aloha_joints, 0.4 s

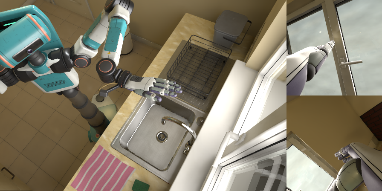R joints 98 49 -30 113 -101 74 -62, 418 -116 1767, 27 96 -10, 96 -27 0, 93, tips 15 -10 122, 21 103 119, 4 105 123, -13 105 119, -28 101 98. L joints 10 132 5 115 50 -71 118, 476 494 1632, 68 37 -63, -18 -75 -64, 26, tips 56 -104 74, 27 -140 93, 5 -150 97, -17 -141 93, -40 -120 81. Torso joints 648. Camera 741 442 2295, -43 2 -90, 23 97 -9
[0.171, 2.299, 0.095, 2.010, 0.874, -1.234, 2.061, 0.28, 0.056, -0.104, 0.074, 0.027, -0.140, 0.093, 0.005, -0.150, 0.097, -0.017, -0.141, 0.093, -0.040, -0.120, 0.081, 1.710, 0.854, -0.518, 1.980, -1.758, 1.297, -1.090, 1.00, 0.015, -0.010, 0.122, 0.021, 0.103, 0.119, 0.004, 0.105, 0.123, -0.013, 0.105, 0.119, -0.028, 0.101, 0.098, 0.648]

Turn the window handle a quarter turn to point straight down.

[-0.132, 2.317, 0.196, 1.801, 0.761, -1.110, 1.880, 0.28, 0.056, -0.104, 0.074, 0.027, -0.140, 0.093, 0.005, -0.150, 0.097, -0.017, -0.141, 0.093, -0.040, -0.120, 0.081, 1.710, 0.858, -0.514, 1.985, -1.754, 1.299, -1.088, 1.00, 0.015, -0.010, 0.122, 0.021, 0.103, 0.119, 0.004, 0.105, 0.123, -0.013, 0.105, 0.119, -0.028, 0.101, 0.098, 0.649]
